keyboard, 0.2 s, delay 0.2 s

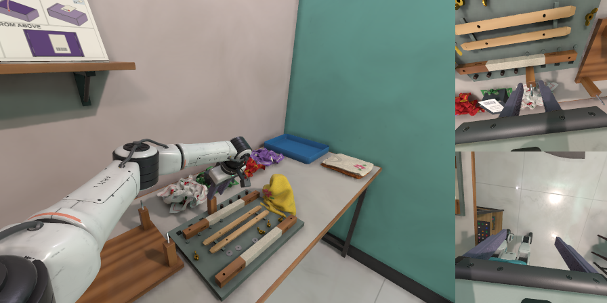R 356 198 27, 0 100 0, 66 0 -75, 128. L -47 479 674, -32 88 36, -74 0 -67, 41. Base. Head 49 24. Camera 613, 0 41 91, 100 0 0

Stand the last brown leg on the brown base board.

L> a5 f16 w6
